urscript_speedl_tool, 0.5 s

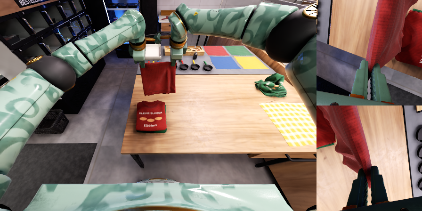R 78 296 522, 0 92 38, 1 -38 92, 7. L -82 306 521, 1 93 36, 1 36 -93, 6. Base. Head 0 52. Camera 1422, 0 78 62, 100 0 0

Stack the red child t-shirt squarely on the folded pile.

speedl(in_tool([0.000, 0.000, 0.000, 0.00, 0.00, 0.00]), a=5) # right
rq_move(244) # right
speedl(in_tool([0.000, 0.000, 0.000, 0.00, 0.00, 0.00]), a=5) # left
rq_move(245) # left
set_base([-0.046, 0.090, -0.002])
set_head([0.00, 0.00])
